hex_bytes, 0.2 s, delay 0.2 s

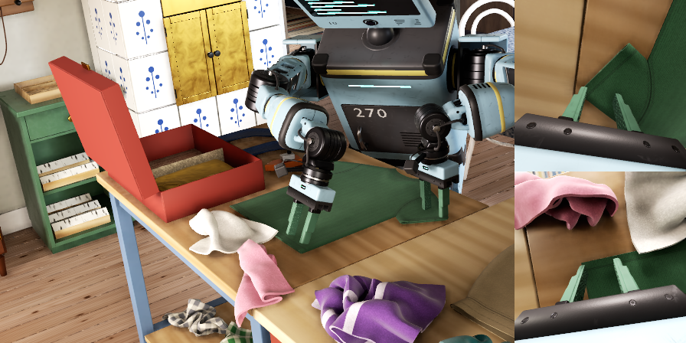R 5 760 1475, -37 90 -21, -50 -1 87, 45. L 323 769 1553, 0 100 0, -50 0 87, 45. Base. Camera 791, -4 38 93, 99 11 0

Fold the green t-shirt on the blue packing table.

7E57FA8298008008009727FF7FF828800800800970800800800
